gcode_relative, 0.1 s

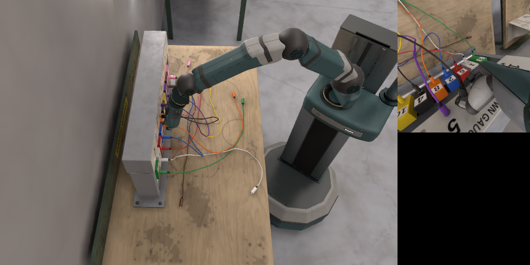R 538 -502 258, -12 -71 -69, 68 45 -58, 3, tips 18 34 106, 19 58 108, 6 45 63. Base. Camera 1077 61 1340, -43 -32 -84, -59 80 0

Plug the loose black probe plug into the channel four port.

G91 G1 X1.2 Y-1.6 Z1.0 A0.0 B0.0 C0.0 S0.0
M100 (thumb) 1.0 8.0 -6.0
M100 (index) 2.0 -6.0 -6.0
